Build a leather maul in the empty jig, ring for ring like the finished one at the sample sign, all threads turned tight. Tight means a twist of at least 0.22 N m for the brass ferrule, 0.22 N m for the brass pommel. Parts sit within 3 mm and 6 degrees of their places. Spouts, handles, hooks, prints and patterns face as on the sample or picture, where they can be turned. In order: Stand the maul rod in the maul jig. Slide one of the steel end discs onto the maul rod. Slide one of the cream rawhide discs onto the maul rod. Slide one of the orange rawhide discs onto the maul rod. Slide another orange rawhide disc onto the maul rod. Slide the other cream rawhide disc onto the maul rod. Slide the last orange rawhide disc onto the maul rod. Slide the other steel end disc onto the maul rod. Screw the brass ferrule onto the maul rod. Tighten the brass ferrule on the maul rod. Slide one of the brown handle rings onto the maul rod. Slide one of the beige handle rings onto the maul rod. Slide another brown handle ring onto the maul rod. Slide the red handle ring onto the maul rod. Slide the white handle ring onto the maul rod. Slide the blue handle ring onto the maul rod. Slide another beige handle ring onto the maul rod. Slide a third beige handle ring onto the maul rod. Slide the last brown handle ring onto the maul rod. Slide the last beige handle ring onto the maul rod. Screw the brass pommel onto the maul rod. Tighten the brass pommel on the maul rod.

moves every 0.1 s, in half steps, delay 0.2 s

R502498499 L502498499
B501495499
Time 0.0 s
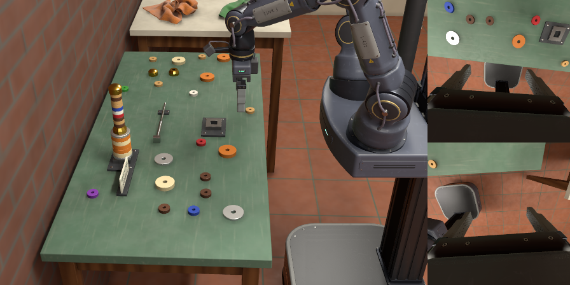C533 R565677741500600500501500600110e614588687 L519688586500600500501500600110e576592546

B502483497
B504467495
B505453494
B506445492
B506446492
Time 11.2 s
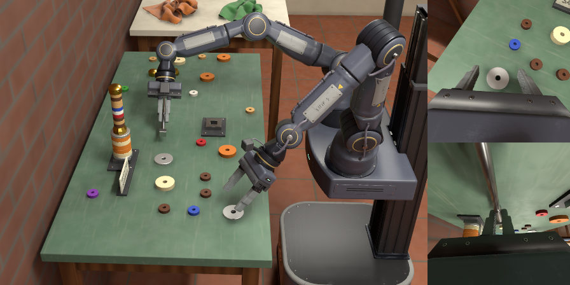C533 R460738639496577436599510506011e537677696 L512734535438575479468500595077e602635562

R531480508523478522500
R532480506524478520500
R530480505524478520500
R530480505524478520500
R530480505524478520500
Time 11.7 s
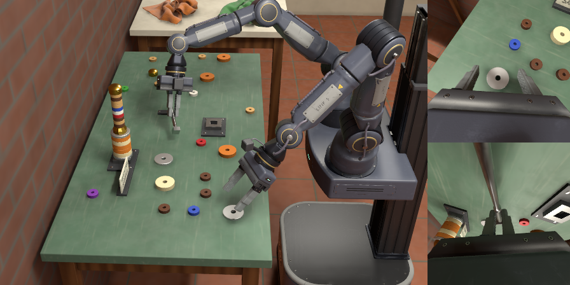C533 R468733641492588453592525531011e545664693 L512734535438575479468500595077e602635562

R532478506523478522500
R530478505523478522500
R529478507524478520500
R527480507522478520500
R527480507522478520500
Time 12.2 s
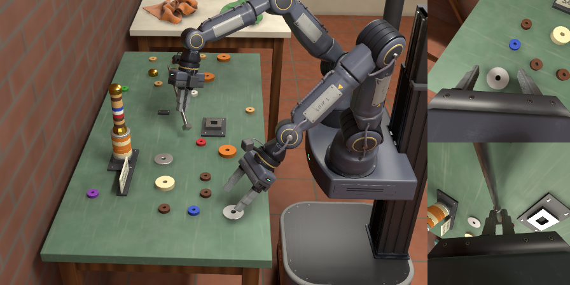C533 R475729642482594470578533554011e555652690 L512734535438575479468500595077e602635562

R528480505524478520500
R528480505523478522500
R526482504523478522500
R523482506524478520500
R522482503524478520500
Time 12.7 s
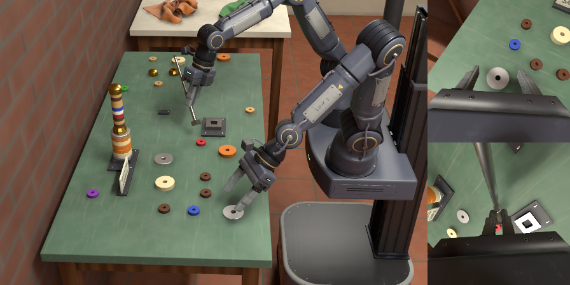C533 R482724643468594485558532575011e565644688 L512734535438575479468500595077e602635562

R521484505524478520500
R530482503523478522500
R534480504521478522500e543478503
R538482503522478520500e544480505 L501498502
R542486504524478520500e546482499
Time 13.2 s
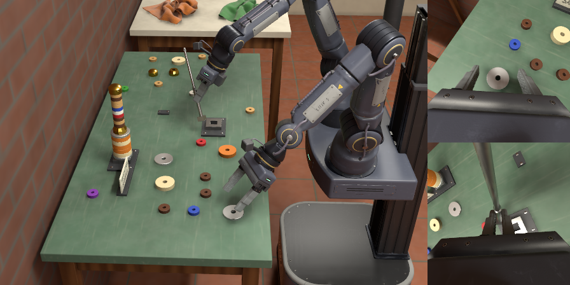C533 R488720644452588497535523591011e576638686 L512735535438575479468500595077e602635562

R541492502524478520500
R536494503523478522500
R528502503520480519500
R522508502517484515500
R514520501510492509500
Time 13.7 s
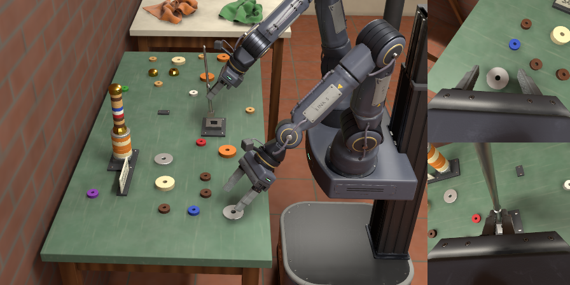C533 R497717644436577502513508599011e588633686 L512735535438575479468500595077e602635562

R510526502
R506518501
R503506503500500500500
hold
hold
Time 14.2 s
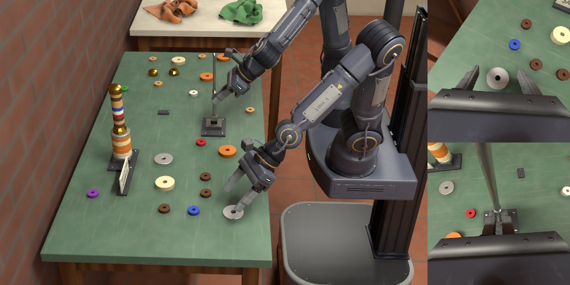C533 R501722644431572503505500600011e591633681 L512735535438575479468500595077e602635562

R500506502
R498514501
R498518501
R500514500
hold
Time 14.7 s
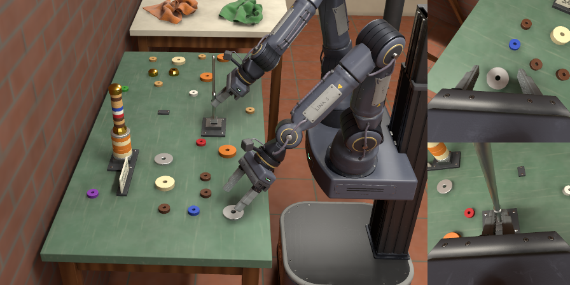C533 R500725645431572503505500600011e590633680 L512735535438575479468500595077e602635562

hold
R503498503
hold
hold
L502514500
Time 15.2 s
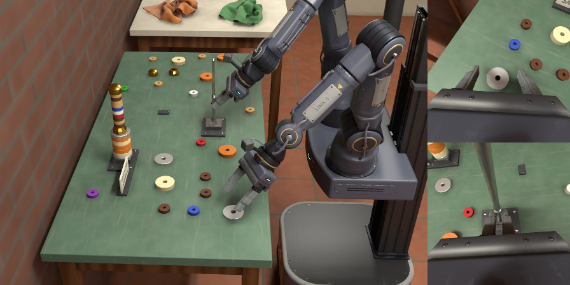C533 R500726645431572503505500600011e589634678 L512735535438575479468500595077e602635562

L500530500
L500540502
L501538504500500500500
R501506502 L501530502
R502512500 L504524499e460506513
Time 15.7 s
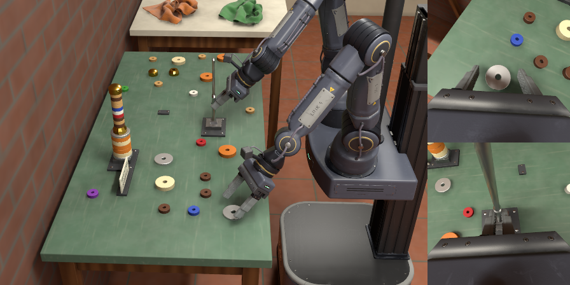C533 R500727645431572503505500600011e589634678 L512741535438575479468500595077e594635564

R502510500501500502500 L502514500e474504512
Le490502506
hold
R501500502500500498523 L502498500500500500460
L502498500500500500460
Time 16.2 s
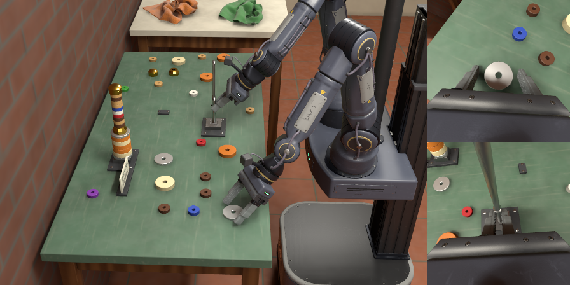C533 R500728644430571504505500600011e589634676 L512746535438576479468500595077e586636568

R501500502500500500500 L501498502500500500460
hold
L501498502500500500460
L501496502500500500460
L502496500500500502490
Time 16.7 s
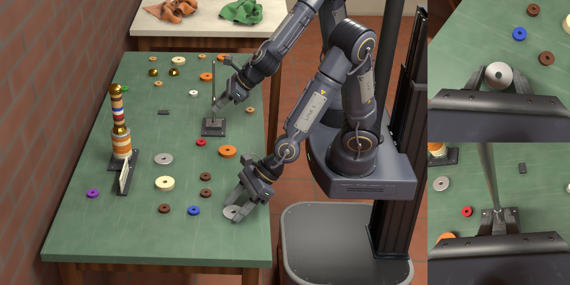C533 R500729645430572504505500600029e589634676 L512746535438576479468500595053e586636567

L502498500500500502490
L501498502500500500490
hold
hold
hold
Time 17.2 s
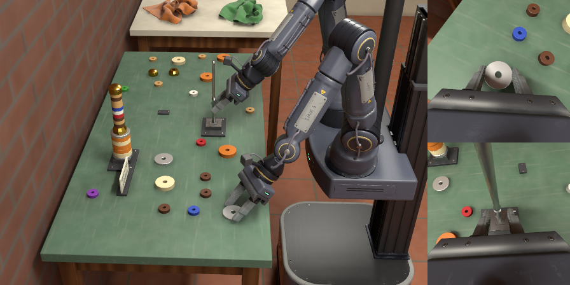C533 R500729645430572504505499600034e589635676 L512746535438576479468500595053e586636568

hold
hold
hold
hold
R524496504 L500476506
R540492512500502500540 L500454516500502500500
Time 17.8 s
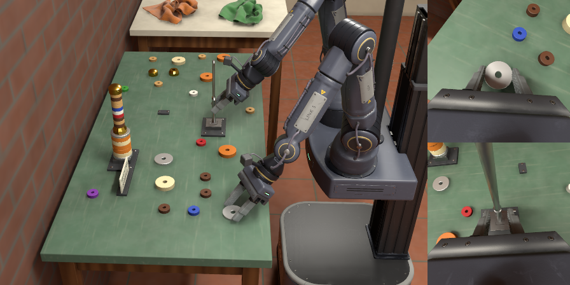C533 R500729645430572504505499600034e589635676 L512746535438576479468500595053e586636568

R529492547500508500540 L497438545500510500500
R504498583498516500540 L494434573500518502500
R481502607498522500540 L490432590500522502500
R471504608498522500534 L491436595500522500500
R464504609500520498500 L491436595500522500500
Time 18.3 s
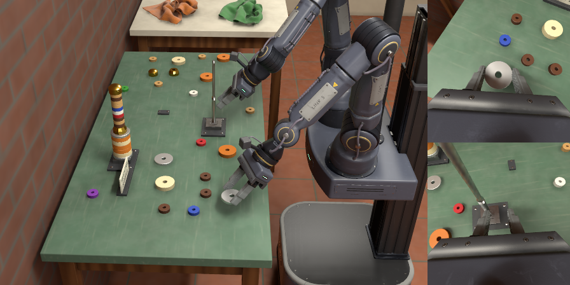C533 R505728654431572508511500599041e593633682 L511735543437576483475500597053e602634564

R465504607500520498500 L490436597500522500500
R464504609500522500500 L492436597500522500500
R465504607500522500500 L492438595500520500500
R463504606498520500500 L491436595500520500500
R464504609498520500500 L490436597500522500500
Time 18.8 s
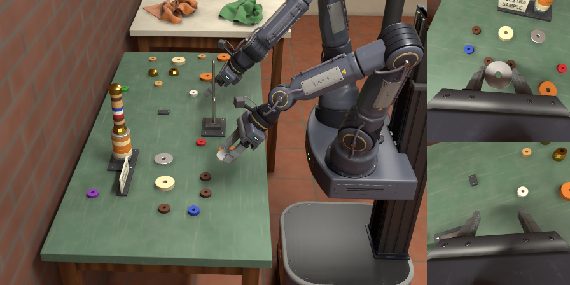C533 R495729682435573520530500596075e588633689 L508718568435576496494500600053e614636559

R465504607500520500500 L491436595502522500500
R465504607500520500500 L492434595501522502500
R464504609500520500500 L492434597500522502500
R464504609500522500500 L492436597500522500500
R466504603500520498500 L491438593500522500500
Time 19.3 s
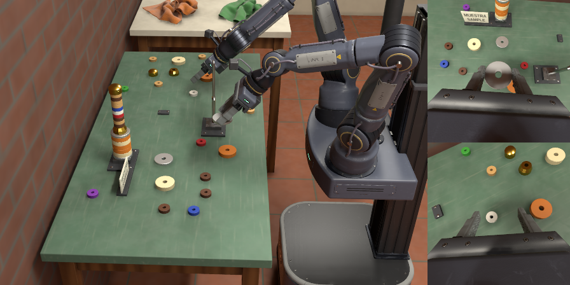C533 R485731709440574531547501589075e580636694 L505702592435576508513500599053e613636558

R466504603500520498500 L491436593502522500500
R467504605500520500500 L493438593500522500500
R465502605498520500500 L493440593500522500500
R465502605498520500500 L492444597500522502500
R465504607500522500500 L492450599501522502500
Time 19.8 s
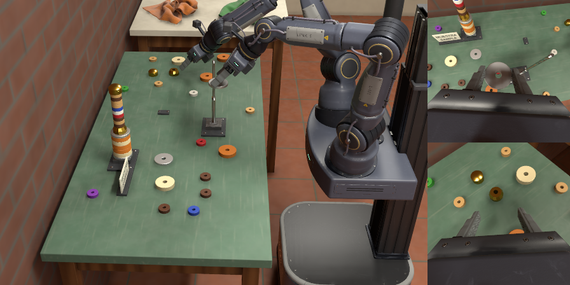C533 R476733738448574542562500578075e569643703 L502686617439576521532500595053e605634564

R466504603500520500500 L492472595502520500500
R467504597500518500500 L493492585502516500500e467492549
R476502579500516500500 L496512555500510500500
R484500554500512500500 L500520525
R493498527 L501516504
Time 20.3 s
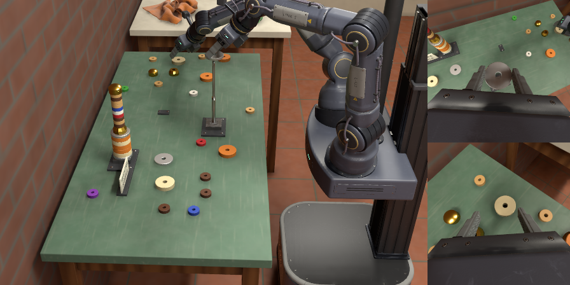C533 R466734765457575550576500565075e558654714 L499677642443576532549500587053e595632575

hold
hold
R500496498
hold
hold
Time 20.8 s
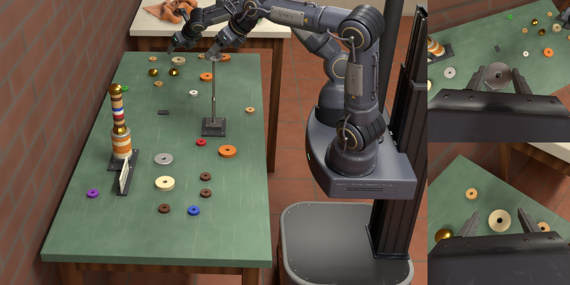C533 R464735772460576552579500561075e555658717 L499680646444576533550500586053e594632578

hold
R501498496 L503498497
R501498494 L503498495
hold
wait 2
L502504500500502502500
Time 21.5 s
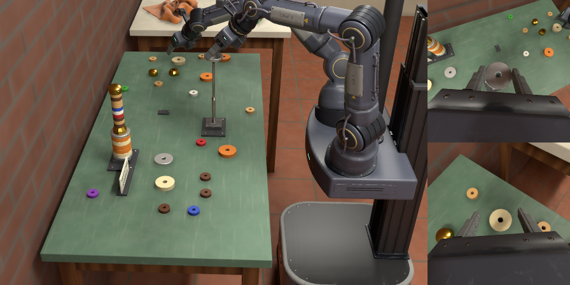C533 R463734772460576552579500561075e554658717 L499680645444576533550500586053e594632577

L502510500
L502512499
L502510499
L502510499
L502508499
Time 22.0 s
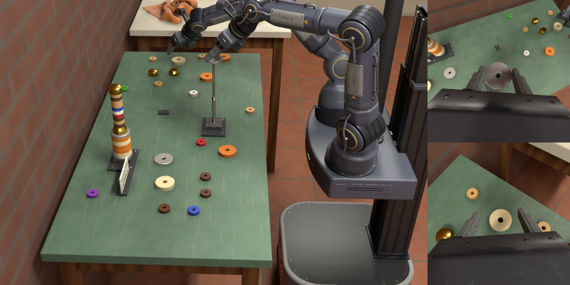C533 R463734772460576552579500561075e555658717 L499682645444576533551501586053e594632577

L502504499
hold
hold
hold
L502516499
L502538499
